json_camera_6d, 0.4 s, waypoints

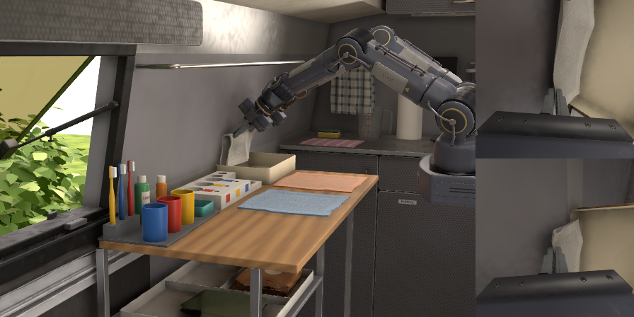R 47 -109 2275, -70 62 36, 63 77 -11, 4. L -9 -83 2128, -70 62 37, 62 77 -11, 4. Base. Camera 1239, 0 -99 -16
{"right": {"position": [0.047, -0.109, 2.275], "rotation": [0.345, -0.149, 0.927, 0.627, 0.772, -0.109], "gripper": 0.004}, "left": {"position": [-0.009, -0.083, 2.128], "rotation": [0.352, -0.150, 0.924, 0.625, 0.773, -0.113], "gripper": 0.004}, "base": [0.000, 0.000, 0.000]}

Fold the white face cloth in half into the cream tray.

{"right": {"position": [0.039, -0.096, 2.276], "rotation": [0.345, -0.155, 0.926, 0.634, 0.766, -0.108], "gripper": 0.000}, "left": {"position": [-0.015, -0.071, 2.128], "rotation": [0.347, -0.148, 0.926, 0.624, 0.773, -0.111], "gripper": 0.002}, "base": [0.000, 0.000, 0.000]}
